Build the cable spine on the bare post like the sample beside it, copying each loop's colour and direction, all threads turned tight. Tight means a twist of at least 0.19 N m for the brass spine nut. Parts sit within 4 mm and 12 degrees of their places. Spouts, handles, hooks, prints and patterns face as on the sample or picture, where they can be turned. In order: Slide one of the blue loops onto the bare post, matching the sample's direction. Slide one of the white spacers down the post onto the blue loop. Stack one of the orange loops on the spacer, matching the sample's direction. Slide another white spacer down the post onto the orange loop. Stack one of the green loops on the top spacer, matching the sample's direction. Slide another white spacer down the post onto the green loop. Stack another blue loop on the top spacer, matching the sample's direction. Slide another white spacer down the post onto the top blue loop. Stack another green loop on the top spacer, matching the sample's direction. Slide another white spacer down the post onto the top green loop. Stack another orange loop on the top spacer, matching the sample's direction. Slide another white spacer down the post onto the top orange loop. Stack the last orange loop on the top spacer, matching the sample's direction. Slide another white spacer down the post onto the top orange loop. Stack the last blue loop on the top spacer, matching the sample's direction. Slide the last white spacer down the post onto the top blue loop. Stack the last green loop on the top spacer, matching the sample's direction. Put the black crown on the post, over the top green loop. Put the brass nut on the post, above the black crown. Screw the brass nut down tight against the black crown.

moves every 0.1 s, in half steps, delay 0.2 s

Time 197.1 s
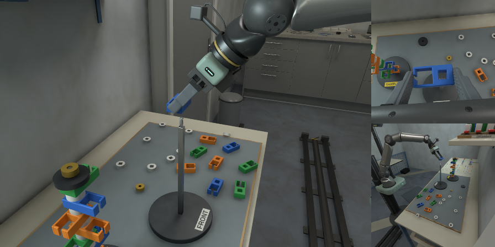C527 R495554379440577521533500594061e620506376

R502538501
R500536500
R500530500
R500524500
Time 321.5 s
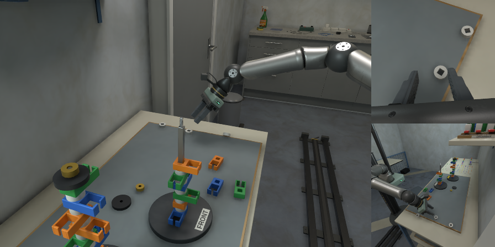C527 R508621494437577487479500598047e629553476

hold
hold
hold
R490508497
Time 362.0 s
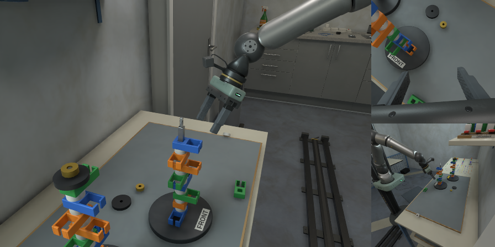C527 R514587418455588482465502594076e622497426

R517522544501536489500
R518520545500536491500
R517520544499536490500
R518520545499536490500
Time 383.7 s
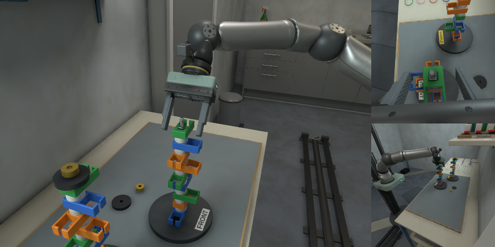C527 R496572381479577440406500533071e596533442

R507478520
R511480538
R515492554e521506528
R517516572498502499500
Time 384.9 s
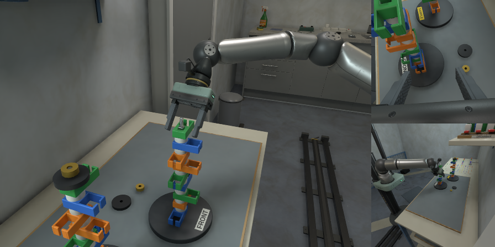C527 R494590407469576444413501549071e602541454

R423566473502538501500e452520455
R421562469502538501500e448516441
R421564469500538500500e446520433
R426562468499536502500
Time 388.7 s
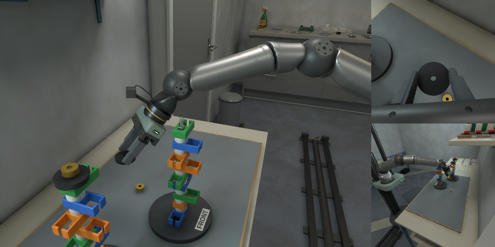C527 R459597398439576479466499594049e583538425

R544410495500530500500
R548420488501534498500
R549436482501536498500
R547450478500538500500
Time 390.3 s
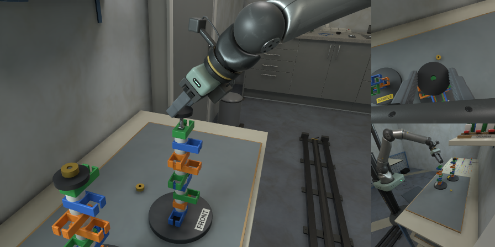C527 R495559383446576536555500583049e611495389

R500500500
R500506500501500498500
R500514500
R500518500501500498500
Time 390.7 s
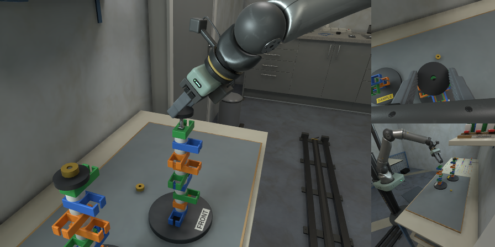C527 R495559383446576536555500583049e611495389

R500516500
R500510500
hold
hold
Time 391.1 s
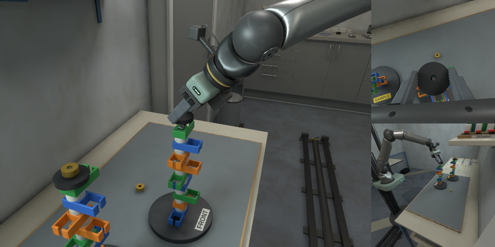C527 R496562383447577536555499583049e610496389

hold
R500510500
R500520500
R500520500
R500514500
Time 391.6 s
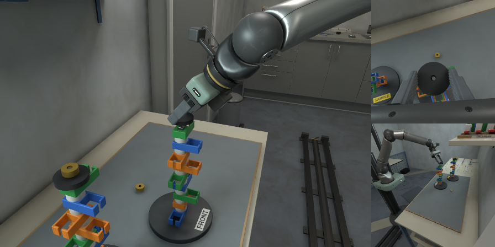C527 R496563383447577536555499583049e610496389

R500508500
hold
hold
R500500500500500500515
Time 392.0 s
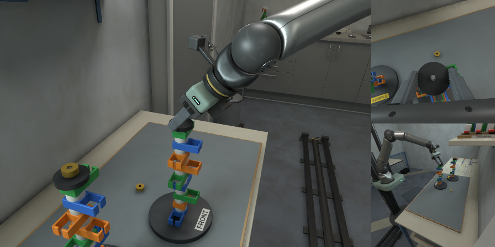C527 R496567383447577536555499583049e609497389

hold
hold
hold
R501498498
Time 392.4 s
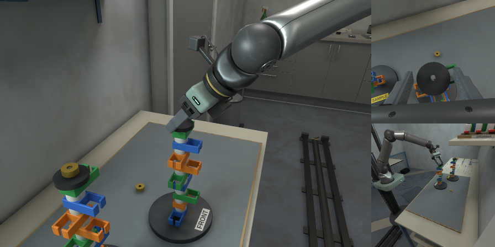C527 R496567383447577536555499583064e609497389

R508488493
R517476491
R523468499500496500500
R526464515499490497500
R526466547497480494500
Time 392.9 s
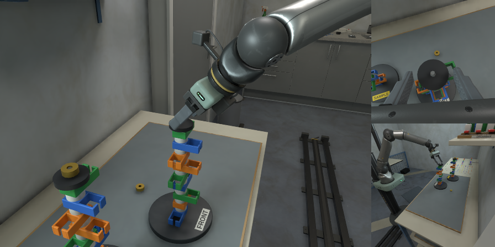C527 R498563382447577536555499584064e611495388

R525472574495472493500
R520484587495468493500
R511498582496468491500
R494522572496466491500
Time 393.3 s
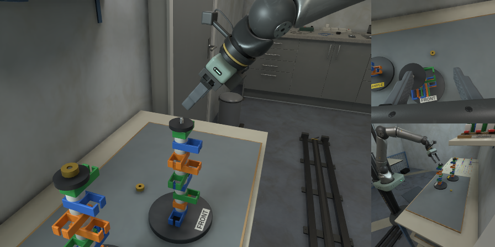C527 R504557394445580525540499592064e621490395

R480546560498466492500
R467568546499468490500e456538569
R457582531499468490500
R451590521499470493500
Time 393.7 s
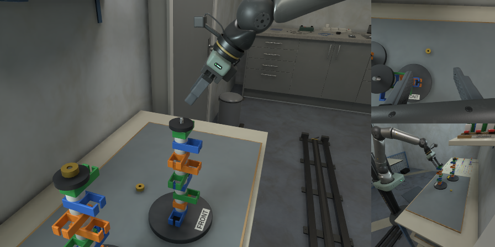C527 R501563408446584510516499599064e622491407

R453590510498474495500
R452588503498478495500
R451590502501478494500
R452590496501480494500
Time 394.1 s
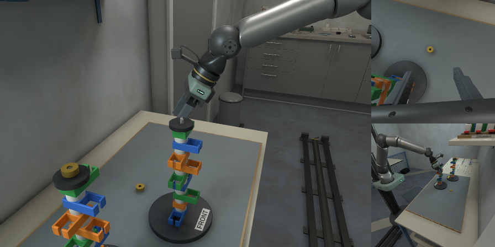C527 R491582412451587498495500600064e608503420

R451590493500482496500
R451590493500482496500
R452588491502482497500
R455586491502484497500
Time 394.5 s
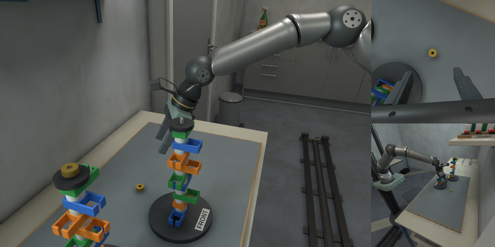C527 R480603411456589491479500598064e594520425

R461580492501486498500
R473562494501492498500
R488538498500496500500
R497518498500498500500
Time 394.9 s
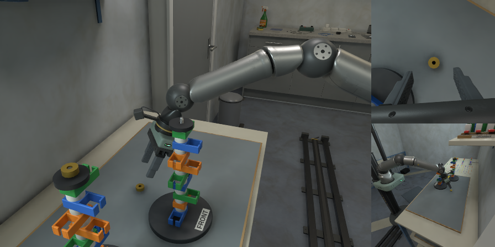C527 R471621409460591487468500595064e582540424

hold
hold
hold
R490510497
R481522494
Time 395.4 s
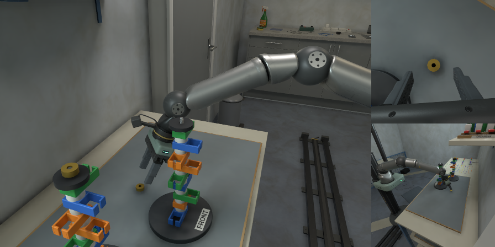C527 R470624409460591486467500594064e580545424

R473540491
R473546491
R482540495
R495524497
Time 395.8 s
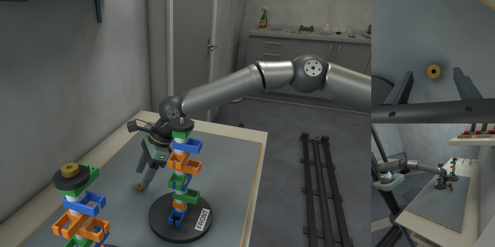C527 R466629408460591486467500594064e577552421

R500510500
R500504500
hold
hold
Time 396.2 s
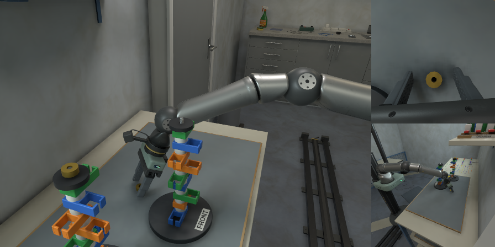C527 R464635407460591486467500594064e575558419

R500500500500502500460
R500500500500502500460
R500500500500500500460
R500500500500500500475
hold
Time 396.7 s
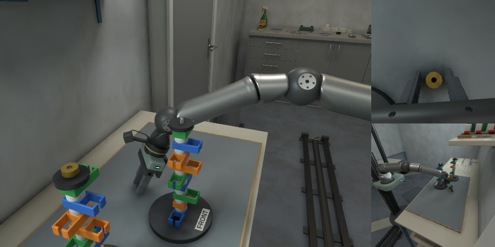C527 R464635407460591487468500595025e575557418

hold
R500492500
R500480500
R504458505500504500500
R512432511500514500500e518444513
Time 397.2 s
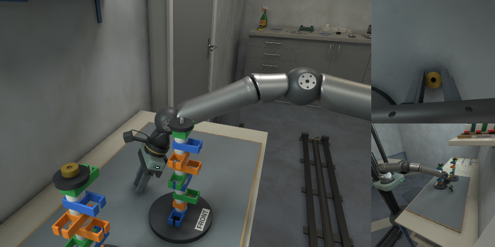C527 R464635407460591487468500595025e575557418

R521416516500524500500
R528416520500532500500
R529422521500534500500
R529422521498534499500
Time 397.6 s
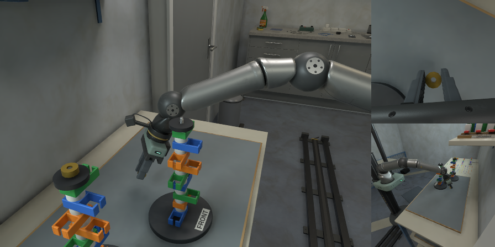C527 R467621409458590491478500598025e578545420

R528424520498536499500
R528426516501536498500
R531426510501534498500
R530426508500534500500
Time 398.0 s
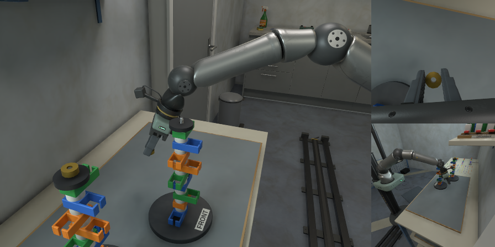C527 R473604414457590502505500600025e585528418

R529426505500536500500
R530428496501536498500
R531428490501536498500
R532428484500536500500
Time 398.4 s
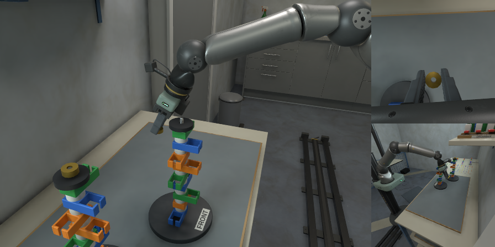C527 R479588416459590513531500595025e592516411

R532428472500534500500e522470469
R533430457500534500500
R532438440500532500500
R530450423501528498500
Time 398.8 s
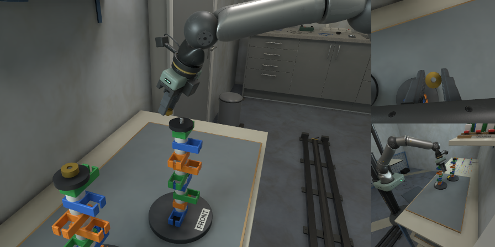C527 R487572412465591523556500583025e597508404

R525464415501522498500
R520476412500514500500
R514488423500508500500
R508496445500504500500
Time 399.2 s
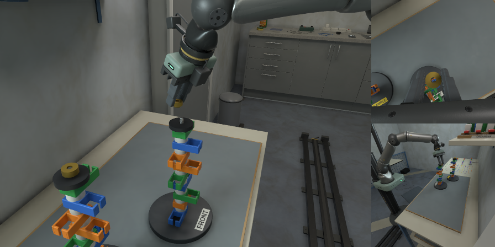C527 R493561397471591531572500569025e600504393

R502500471
R501500489
hold
hold
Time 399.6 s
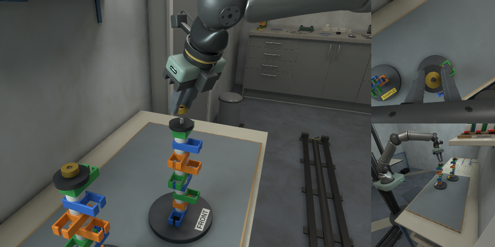C527 R496559384472590532575500566025e600504387

hold
R500506500
R500514500
R500516500
R501514503
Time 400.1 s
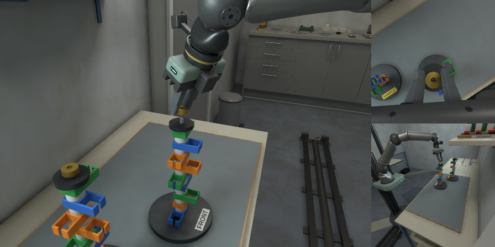C527 R496559384472591532575500566025e600504387

R502510501
R500508500
R500506500
R500504500501502498500
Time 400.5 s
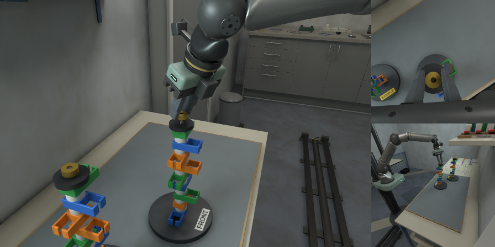C527 R496562384472591532575500567025e600504387

R500500500
hold
R500500500500500500511
hold
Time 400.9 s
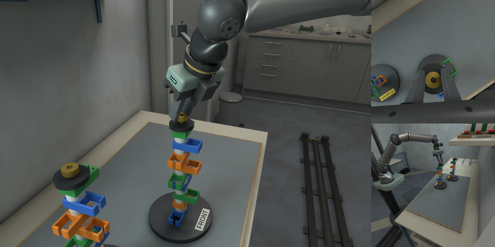C527 R496563384472590532575500566025e600504387

hold
hold
R500500500500498500500
R500500500498494499500
R500500500497490496500
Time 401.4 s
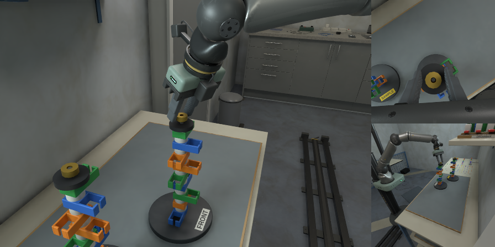C527 R496563384472590532575500566036e600504387

R500502500496482495500
R501502498493474492500
R503500499492470491500
R501502498492470491500
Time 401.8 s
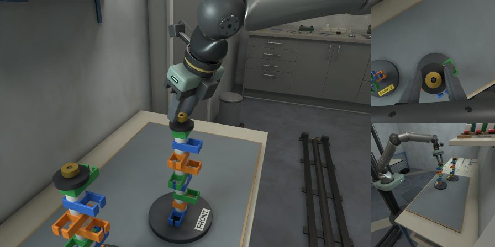C527 R495563384471592528569500572036e600504389

R501502498492468489500
R501502498493468487500
R501502498493468487500
R501500498493468487500
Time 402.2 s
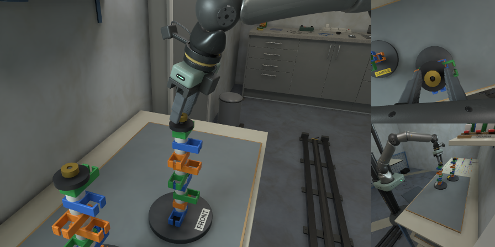C527 R496563383474595516550500586036e600504394

R501502498493468487500
R501504498496468486500
R504502497498468487500
R502502497498468487500
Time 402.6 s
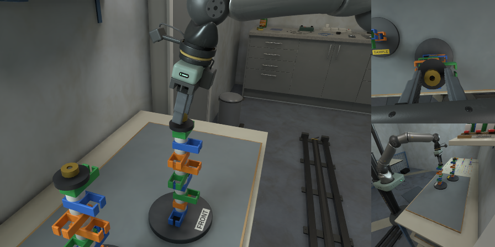C527 R496564383480598506528500596036e596508397

R502502501499468486500
R500502500499470486500
R501502498501470487500
R502502497501472489500
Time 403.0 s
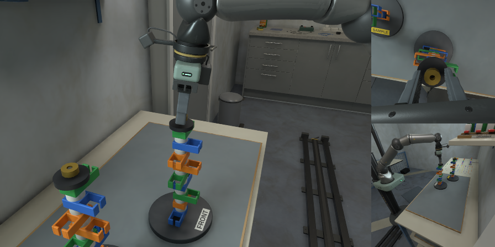C527 R497564383490599501503500600036e591514398

R501502498500480491500
R500500500501488494500
R500500500501492498500
R501500498500498500500
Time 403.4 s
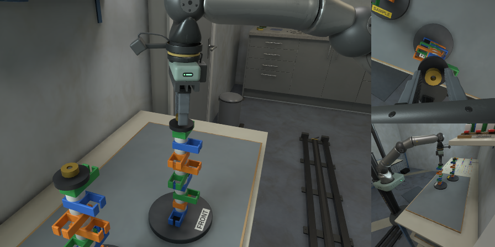C527 R497565382499600500483500599036e586520397

hold
hold
hold
hold
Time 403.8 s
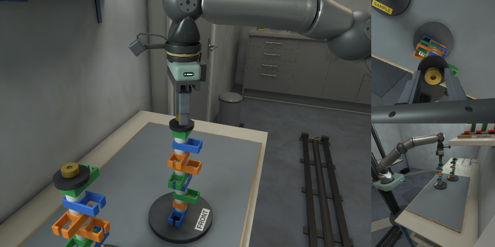C527 R497564382500600500480500598036e585521396

R500500500500500500464
hold
R500500500
hold
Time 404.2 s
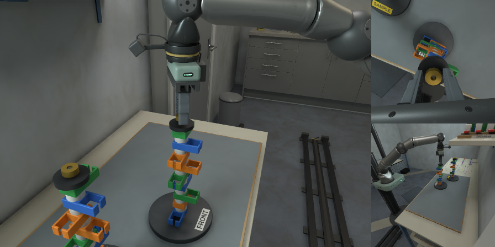C527 R497565382500600500480500598023e585521396

R500500500500522500500
R500500500500560500500
R500500500500586500500
R500500500500594500500e497502496
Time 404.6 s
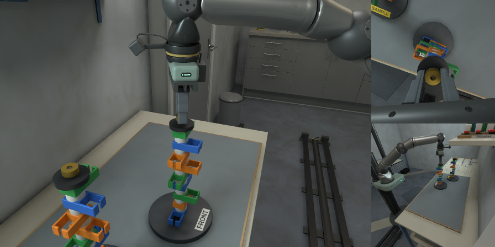C527 R497565382500600500493500600023e585521396

R500500500500596500500
R500500500500596500500
R500500500500596500500
R500500500500596500500
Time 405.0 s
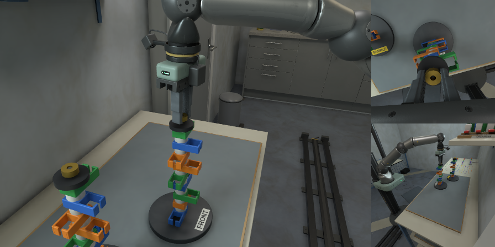C527 R497565382500600500560500580023e585521395

R500500500500596500500
R500500500500596500500
R500500500500598500500
R500500500500596500500
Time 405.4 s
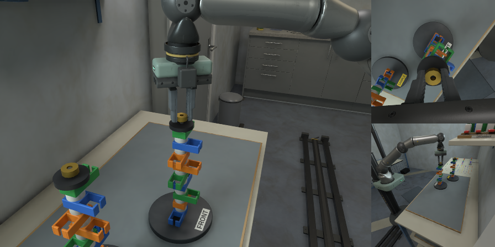C527 R497565382500600500598500519023e586521392

R500500500500596500500
R500500500500596500500
R500500500500596500500
R500500500500596500500
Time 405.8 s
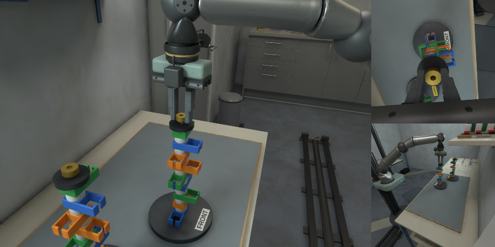C527 R497565382500600500586500448023e586521390

R500500500500574500500
R500500500500536500500
hold
hold
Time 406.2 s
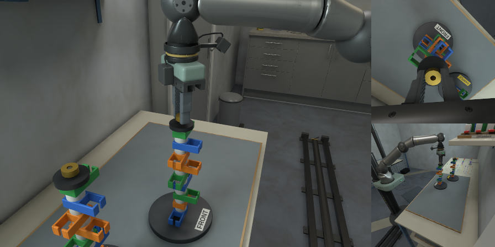C527 R497565382500600500541500409023e586521388

R500500500500500500512
hold
R500500500500492500500
R500500500500454500500e500498512
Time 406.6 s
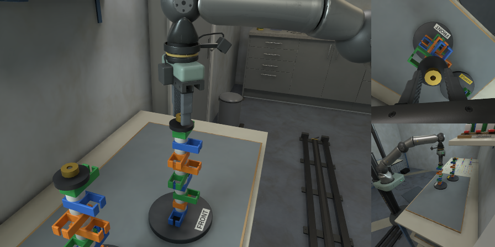C527 R497565382500600500540500408035e586521388

R500500500500414500500
R499500502500396500500
R500502500500392500500
R500500500500392500500
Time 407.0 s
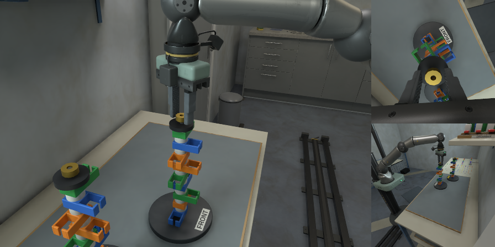C527 R497565382500600500575500434035e586520390

R500500500500392500500
R501500498500392500500
R500500500500392500500
R500500500500392500500
